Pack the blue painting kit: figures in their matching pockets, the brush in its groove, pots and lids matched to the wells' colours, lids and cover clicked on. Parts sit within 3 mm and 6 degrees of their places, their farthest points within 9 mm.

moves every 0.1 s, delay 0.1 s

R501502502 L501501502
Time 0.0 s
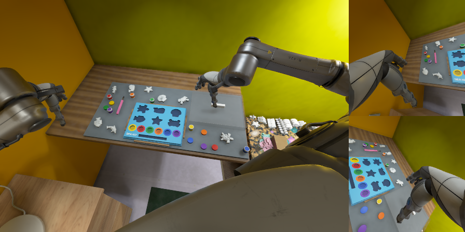C555 R535629368500600500456500590104t509490633i525612635m507613635r489613631e628572318 L400614338500600500544500410104t509510633i525388635m506387635r489387631e361585246 E474555

B501500498
L500502502 B501500490
B502501478
B502502465
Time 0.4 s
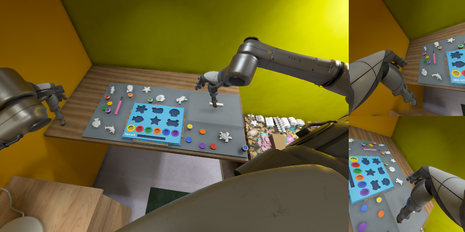C555 R535629368500600500456500590104t509490633i525612635m507613635r489613631e628572319 L400614338500600500544500410104t509510633i525388635m506387635r489387631e360585247 E474555

B503503454
B502505444
B502506436
B502506429
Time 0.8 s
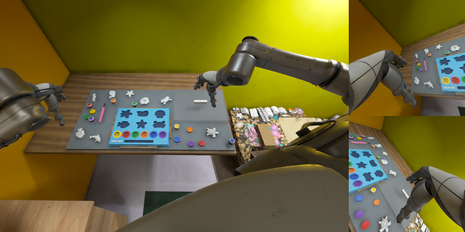C555 R533629369500600500456500590104t509490633i525612635m507613635r489613631e624573320 L398614339500600500544500410104t509510633i525388635m506387635r489387631e358585246 E474555

B502506424
B502507420
B503507419
B503506420
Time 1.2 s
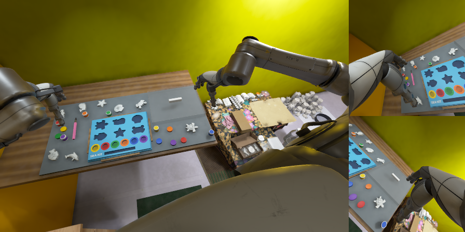C555 R533629369500600500456500590104t509490633i525612635m507613635r489613631e625573320 L398614339500600500544500410104t509510633i525388635m506387635r489387631e358585247 E474555

L498502501 B503506422
B503506426
B503505432
B503504440
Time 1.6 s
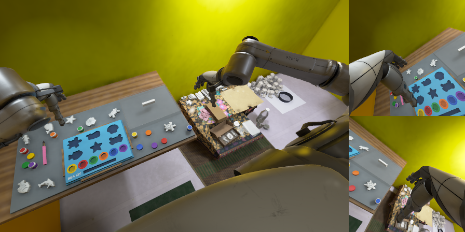C555 R533629369500600500456500590104t509490633i525612635m507613635r489613631e625573320 L398614339500600500544500410104t509510633i525388635m506387635r489387631e358585247 E474555

R498501501 B502504449
B501504459
B501503470
B501501482
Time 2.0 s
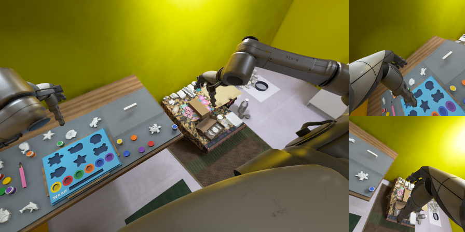C555 R533629369500600500456500590104t509490633i525612635m507613635r489613631e624573320 L398614339500600500544500410104t509510633i525388635m506387635r489387631e358585247 E474555

hold
hold
hold
hold
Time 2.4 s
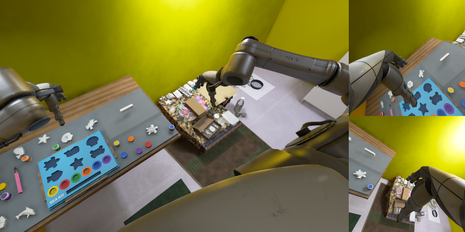C555 R533629369500600500456500590104t509490633i525612635m507613635r489613631e625573320 L398614339500600500544500410104t509510633i525388635m506387635r489387631e358585247 E474555

hold
R498501501 E512497
E538492
E573485
E604478
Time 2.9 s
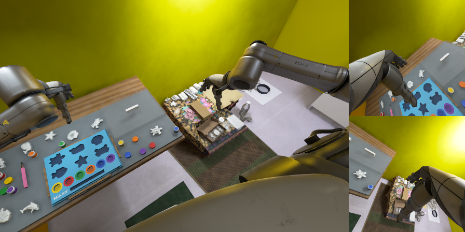C553 R549629363500600500467500594104t509490633i525612635m507613635r489613631e635574304 L412614350500600500533500406104t509510633i525388635m506387635r489387631e361585264 E481553

E621474
E619474
E599479
E564487
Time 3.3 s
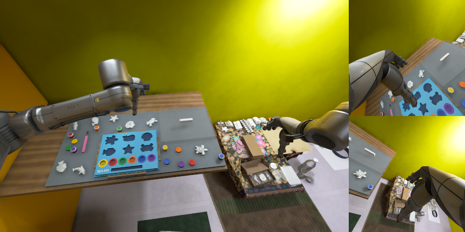C547 R607631323500600500515500599104t509490633i525612635m507613635r489613631e654576231 L479617376500600500485500401104t509510633i525388635m506387635r489387631e394588324 E509547

hold
hold
hold
hold
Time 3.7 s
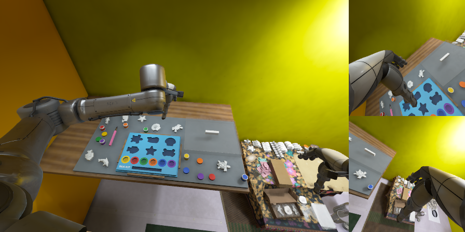C546 R617632310500600500527500596104t509490633i525612635m507613635r489613631e653576213 L496617377500600500473500404104t509510633i525388635m506387635r489387631e405588335 E515546

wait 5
Re502493492 Le496501500
L499501502
Re502495492 Le496503501
R500500502e502495492 Le497503502
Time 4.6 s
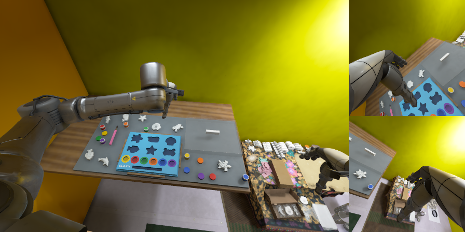C546 R617630310500600500527500596104t509490633i525612635m507613635r489613631e654575213 L496614377500600500473500404104t509510633i525388635m506387635r489387631e405587336 E515546

Re503497492 Le497505502
R500500502e503496493 Le497505502
Re503497493 L500501502e498505503
Re503497493 Le498505503
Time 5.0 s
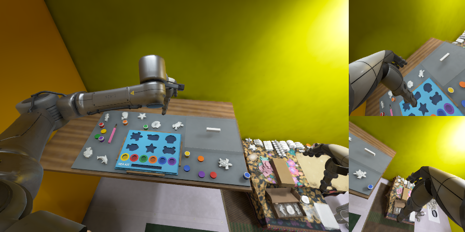C546 R617623310500600500527500596104t509490633i525612635m507613635r489613631e654571213 L496608377500600500473500404104t509510633i525388635m506387635r489387631e406583337 E515546

Re502497493 Le498506503
Re502497493 Le498507503
Re502498493 Le498507504
Re502499493 Le499507504
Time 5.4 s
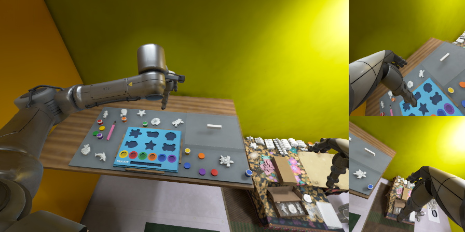C546 R617616310500600500527500596104t509490633i525612635m507613635r489613631e655566213 L496601377500600500473500404104t509510633i525388635m506387635r489387631e406579339 E515546

Re502498493 Le499506504
Re501498493 Le499506504
Re501499493 Le499507504
Re501499492 Le500507504
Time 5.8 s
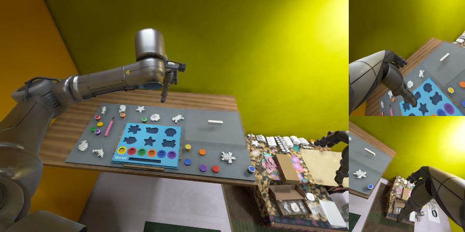C546 R617606310500600500527500596104t509490633i525612635m507613635r489613631e656560214 L496592377500600500473500404104t509510633i525388635m506387635r489387631e407574341 E515546

Re500499493 Le500507504
Re500500493 Le500507504
Re500501493 Le500507504
R499501503e499502493 Le501506504
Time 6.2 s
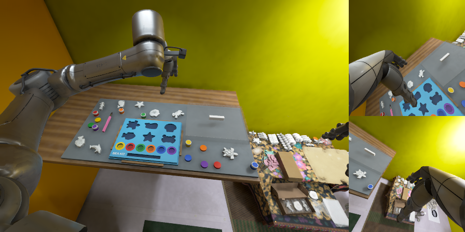C546 R617597310500600500526500596104t509490633i525612635m507613635r489613631e656555214 L496582377500600500473500404104t509510633i525388635m506387635r489387631e409568343 E515546

Re499502493 Le501506503
Re499500492 Le500505502
Re499499492 Le500503502
Re499500492 Le500503502
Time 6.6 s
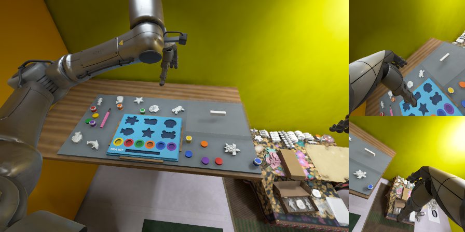C546 R617589309500600500527500596104t509490633i525612635m507613635r489613631e656551215 L496574377500600500473500404104t509510633i525388635m506387635r489387631e410564344 E515546

Re498501492 Le500504502
Re498503493 Le501505502
Re498504493 Le501505502
Re498504493 Le501504502
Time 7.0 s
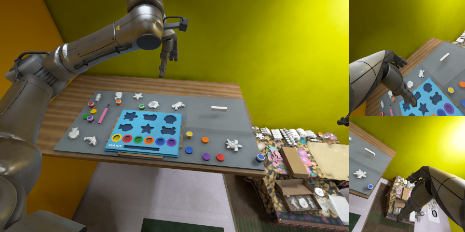C546 R617580309500600500526500596104t509490633i525612635m507613635r489613631e656547215 L496565377500600500473500404104t509510633i525388635m506387635r489387631e412558345 E515546

R499501503e498503493 Le501504501
Re498501493 L500502501e501503500
Re498499493 Le499501500
hold
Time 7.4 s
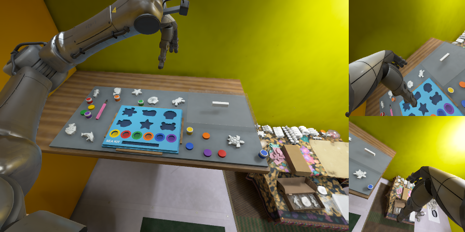C546 R617573309500600500527500596104t509490633i525612635m507613635r489613631e656544216 L496559376500600500473500404104t509510633i525388635m506387635r489387631e413554346 E515546

R499502503e498497492 Le499500499
Re499497491
hold
hold
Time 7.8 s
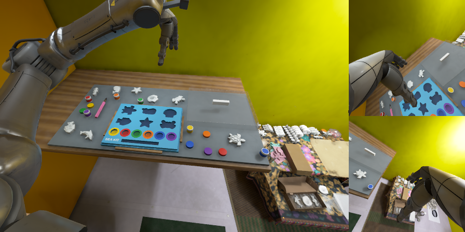C546 R617572309500600500527500596104t509490633i525612635m507613635r489613631e656543217 L496557376500600500473500404104t509510633i525388635m506387635r489387631e413553346 E515546

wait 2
R497502503500500501500
R494503504500502504500
R489505505500503508500e498493493
R484507506499505513500e499492491
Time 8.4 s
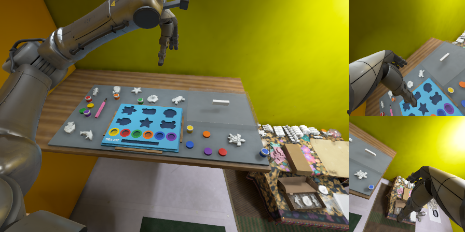C546 R615573310496600500528501596104t509490633i525612635m507613635r489613631e656544217 L496557376500600500473500404104t509510633i525388635m506387635r489387631e413553346 E515546

R479508506499508518500e499493491 L499502502
R475508507498510522500e499494493
R471508507497513527500e499493491
R469507508496516531500e498493492
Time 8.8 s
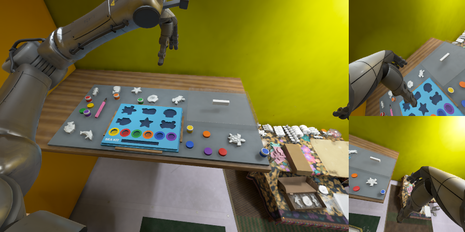C546 R605575311469595500537512592104t509490633i525612635m507613635r489613631e656544218 L496557377500600500473500404104t509510633i525388635m506387635r489387631e413553346 E515546

R467504510494519535500e499495492
R467501512491522538500e499494494
R469498514488525541500e499496495
R471495517485528544500e499495495
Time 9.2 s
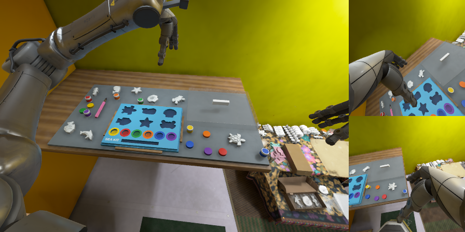C546 R590575315427568507548544576104t509490633i525612635m507613635r489613631e656546220 L496557376500600500473500404104t509510633i525388635m506387635r489387631e413553346 E515546

R475491520482531546500e500496494
R480487523478533548500e500498496
R485485526475534550500e500498497
R490484528472534552500e500501498
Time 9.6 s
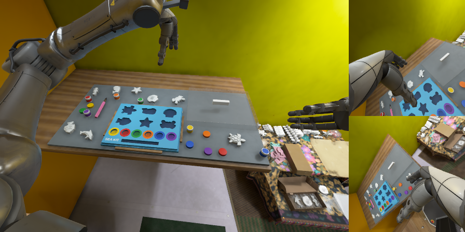C546 R579568324407515534528588537104t509490633i525612635m507613635r489613631e656548223 L496557376500600500473500404104t509510633i525388635m506387635r489387631e413553346 E515546

R495483529470533553500e501502497
R498484529468532554500
R501484529465531556500
R505486529463529558500
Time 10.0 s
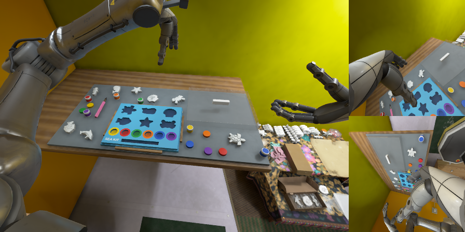C546 R578558337439478576461592495104t509490633i525612635m507613635r489613631e656552227 L496556376500600500473500404104t509510633i525388635m506387635r489387631e413552346 E515546

R509489531462528561500
R515495535460529563500
R521504537459530562500
R525515537461530556500
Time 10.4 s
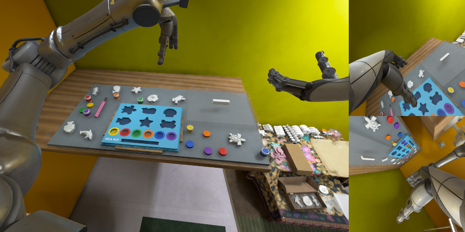C546 R586555351492501600402519492104t509490633i525612635m506613635r489613631e656555233 L496556376500600500473500404104t509510633i525388635m506387635r489387631e413553346 E515546

R526526533464529548500e499499510
R526535526466528540500e499500508
R524543518467526533500e499496508
R520547511468525527500e499495508
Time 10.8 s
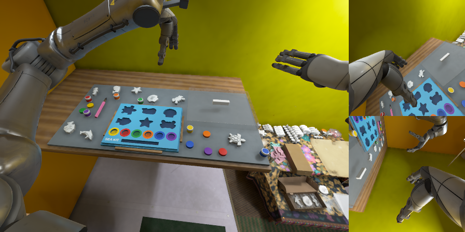C546 R598569362513554583416461538104t509490633i525612635m506613635r489613631e655555239 L496557376500600500473500404104t509510633i525388635m506387635r489387631e413553346 E515546

R516547504469523523500e499495508
R512546497470521519500
R508543491472519515500
R504539488474517512500
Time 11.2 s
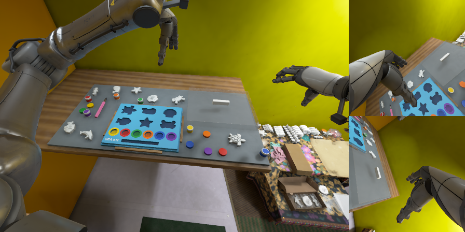C546 R604590361510588547449464578104t509490633i525612635m506613635r489613631e654554245 L496557376500600500473500404104t509510633i525388635m506387635r489387631e413553346 E515546

R502534486476515510500
R500529486480512508500
R499523487483510506500
R499518488487508505500e501491498
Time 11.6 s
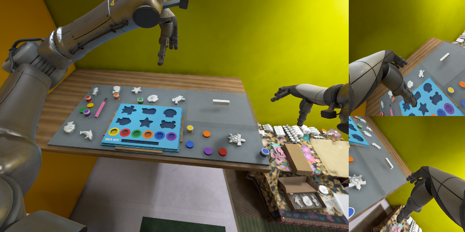C546 R604604353503599515470487594104t509490633i525612635m506613635r489613631e654553248 L496557376500600500473500404104t509510633i525388635m506387635r489387631e413553346 E515546

R499512492491505503500
R500507496494503501500
R500504499
hold
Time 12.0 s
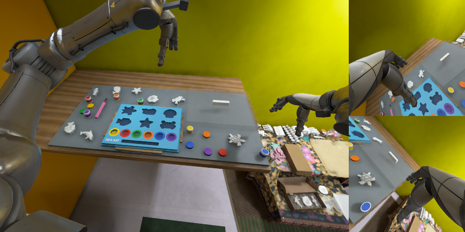C546 R604609349500600502477497597104t509490633i525612635m506613635r489613631e653552249 L496557376500600500473500404104t509510633i525388635m506387635r489387631e413553346 E515546

hold
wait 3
R500502503
hold
hold
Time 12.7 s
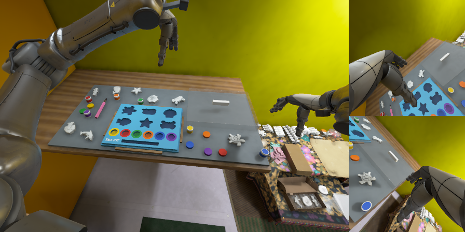C546 R604609350500600502477498597104t509490633i525612635m506613635r489613631e653552249 L496557376500600500473500404104t509510633i525388635m506387635r489387631e413553346 E515546

hold
L500503502
L501508506499502500500
R500502502 L501518513498505500500e490499496
L500531522497507500500e482496493
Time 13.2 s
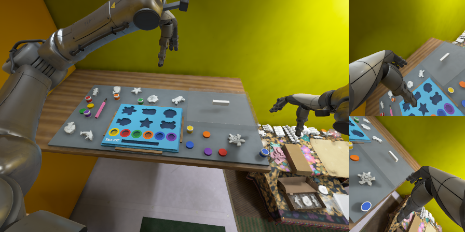C546 R604609350500600503477497597104t509490633i525612635m506613635r489613631e653552250 L497559378500600499471500404104t509510633i525388635m506387635r489387631e412554346 E515546

L496542530497509500500e476497490
L490551536498511499500e472499487
L482558540499512498500e468498484
L473563541501511498500e465498481
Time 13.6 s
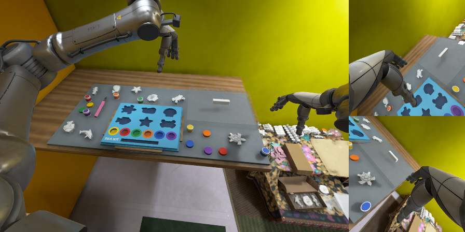C546 R604608350500600503477497597104t509490633i525612635m506613635r489613631e653552249 L494576390499600495458495409104t509510633i525388635m507387635r489387631e403553341 E515546

L465562539503510498500e465496480
L461556535504509498500e466496478
L461547528504507498500e471495481
L465537520504505499500e476494484
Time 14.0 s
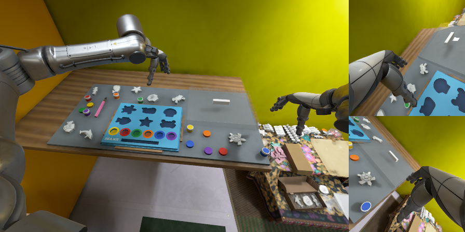C546 R604608350500600503477497597104t509490633i525612635m506613635r489613631e653552249 L480600404501600499445499416104t509510633i525388635m506387635r489387631e393553335 E515546

L476525513503503499500e482497487
L489510507
hold
hold
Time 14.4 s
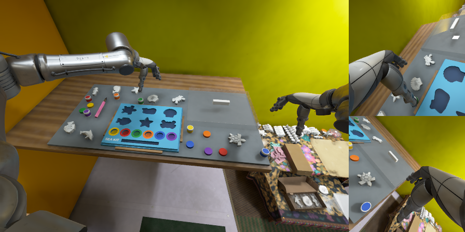C546 R604608350500600503477498597104t509490633i525612635m506613635r489613631e654552249 L472608409502600502442503419104t509510633i525388635m506387635r489387631e390553333 E515546

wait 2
L500502502
hold
Rr500496501
Rr499475499
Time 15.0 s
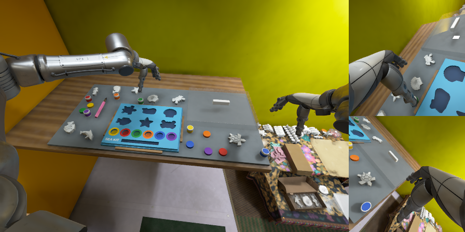C546 R604608350500600503477497597104t509490633i525612635m506613635r489612632e653552249 L472608409502600502442503418104t509510633i525388635m506387635r489387631e390553333 E515546

Ri501500500r499439478
Rr500437450
Rr502462444
Rr502490463
